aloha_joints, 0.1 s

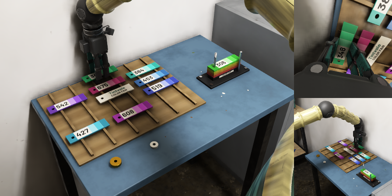R joints 106 24 26 59 -39 -55 111, 950 -371 829, 0 1 -100, -98 21 0, 35. Torso joints 661. Base. Camera 133 187 1500, 55 -53 -64, -71 -70 -3
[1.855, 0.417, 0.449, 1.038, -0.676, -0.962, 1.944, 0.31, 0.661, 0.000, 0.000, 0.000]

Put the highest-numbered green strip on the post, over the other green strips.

[1.905, 0.460, 0.450, 1.103, -0.710, -0.967, 1.957, 0.24, 0.662, 0.000, 0.000, 0.000]
